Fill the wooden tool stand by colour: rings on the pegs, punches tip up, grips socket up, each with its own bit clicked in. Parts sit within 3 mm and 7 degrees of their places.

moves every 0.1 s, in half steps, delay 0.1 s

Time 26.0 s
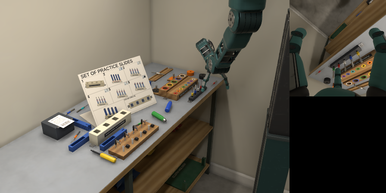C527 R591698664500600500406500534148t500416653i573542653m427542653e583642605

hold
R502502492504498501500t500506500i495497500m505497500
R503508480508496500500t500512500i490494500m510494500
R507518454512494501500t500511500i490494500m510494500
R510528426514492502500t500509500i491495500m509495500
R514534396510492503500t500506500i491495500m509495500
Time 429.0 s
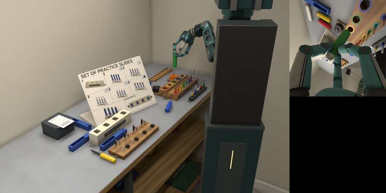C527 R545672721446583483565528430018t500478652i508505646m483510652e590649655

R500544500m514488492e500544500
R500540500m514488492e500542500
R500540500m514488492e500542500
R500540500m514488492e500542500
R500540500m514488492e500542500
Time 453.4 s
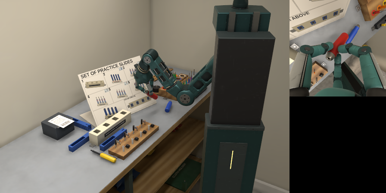C527 R500693644523593528596482481018t500479652i508505646m481511652e546684606

R543466605480504526500m516489491
R551478599481502522500m516489491
R564492592480502521500m516489491
R572504586476502520500m516489491
R569512590477506525500m516489491
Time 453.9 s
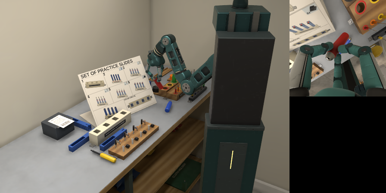C527 R513687668503600509598499480018t500479652i508505646m481511652e555681628

R556514598478512535500m516489491
R546518602475520545500m516489491
R546522602472526548500m516489491
R542526588472526542500m516489491
R529528566477522531500m516489491
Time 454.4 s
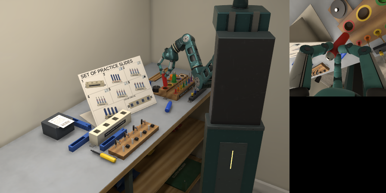C527 R525691690473596490591522466018t500479652i508505646m481511652e575680642

R513522537485516517500m516489491
R503512513494508507500m516489491
R498502501m516489491
Rm516489491
Rm516489491
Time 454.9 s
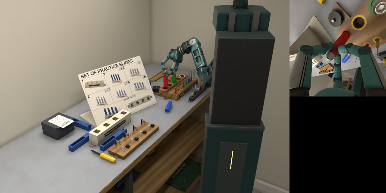C527 R528695700457589483582531452018t500479652i508505646m481511652e581680644

R502502501498502501500m516489491
R501506498494506507500m516489491
R501508498493508509500m516489491
R501510498496506505500m516489491
R500512500m516489491
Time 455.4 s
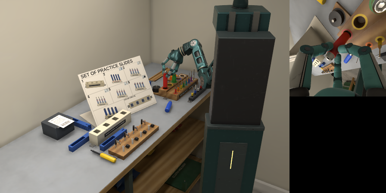C527 R528696699453586482579532448018t500479652i508505646m481511652e582681643

R500512500m516489491
R500512500m516489491
R500512500m516489491
R500512500m516489491
R500510500m516489491
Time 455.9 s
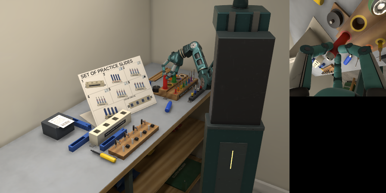C527 R528699699453586482579532447018t500479652i508505646m481511652e582682642

R500510500m516489491
R500512500m516489491
R501512498m516489491
R501512498m516489491
R500512500m516489491
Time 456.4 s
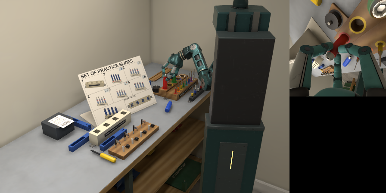C527 R528702699453586482579532448018t500479652i508505646m481511652e582683641

R500512500m516489491
R500512500m516489491
R500512500m516489491
R500512500m516489491
R500510500m516489491
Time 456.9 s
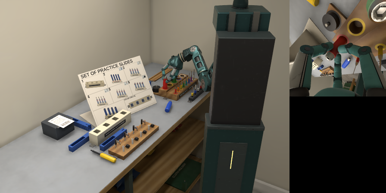C527 R528705699453586482579532447018t500479652i508505646m481511652e583683640

R500510500m516489491
R500506500m516489491
Rm516489491
R502500501m516489491
Rm516489491
Rt500510496m513491494
Rt500504499m505496498
